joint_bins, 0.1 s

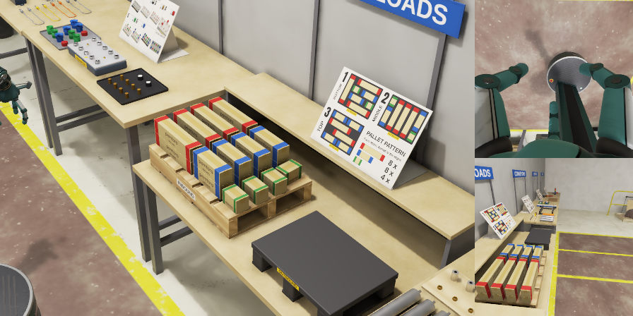R joints -43 4 98 23 -69 144, 331 290 283, 0 0 -100, -22 -97 0, 94, tips 0 -55 152, 48 28 153, -47 27 153. Torso joints 835. Base. Camera 512 -1997 1520, 26 78 -56, 95 -32 -1

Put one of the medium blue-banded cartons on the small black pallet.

128 128 128 128 128 128 163 128 128 128 128 128 128 128 128 128 128 128 128 119
